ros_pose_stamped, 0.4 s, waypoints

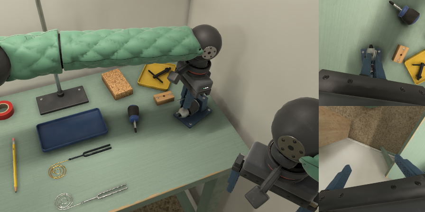R 627 -134 242, 0 0 -100, 0 100 0, 110. L 901 150 84, -11 7 -99, 51 86 0, 7. Camera 281 -93 798, 59 31 -74, 51 -86 5
right_pose: {position: {x: 0.6272, y: -0.1339, z: 0.2424}, orientation: {x: -0.001, y: -1.000, z: 0.000, w: 0.001}}
right_gripper: {position: 0.1100}
left_pose: {position: {x: 0.9011, y: 0.1499, z: 0.0836}, orientation: {x: -0.265, y: -0.962, z: -0.019, w: 0.062}}
left_gripper: {position: 0.0068}

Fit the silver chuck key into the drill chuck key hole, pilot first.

right_pose: {position: {x: 0.6274, y: -0.1339, z: 0.2422}, orientation: {x: -0.001, y: -1.000, z: 0.000, w: 0.002}}
left_pose: {position: {x: 0.9003, y: 0.1499, z: 0.0749}, orientation: {x: -0.265, y: -0.962, z: -0.019, w: 0.064}}
left_gripper: {position: 0.0000}
